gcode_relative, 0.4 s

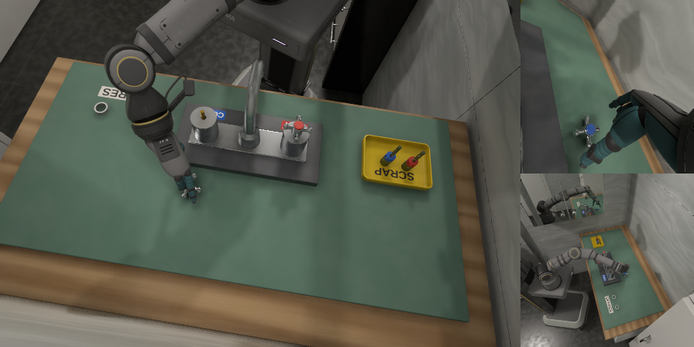R 629 158 75, 0 0 -100, 56 83 0, 60, tips 12 -10 103, 13 89 104, 5 36 63. Base. Camera 752 372 616, -35 -16 -92, -53 85 5

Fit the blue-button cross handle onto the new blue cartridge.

G91 G1 X-0.2 Y-0.2 Z0.4 A0.0 B0.0 C0.5 S30.4
M100 (thumb) 0.1 17.8 0.6
M100 (index) 0.1 -16.7 0.9
